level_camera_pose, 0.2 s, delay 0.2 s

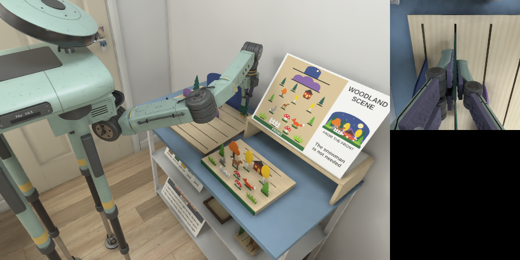R 237 689 1046, 0 100 0, -76 0 -65, 2. Base. Camera 824, 1 63 77, 100 -1 0
R559672512500600500424500435002 B500500500

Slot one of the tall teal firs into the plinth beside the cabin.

R559659510500600500424500435000
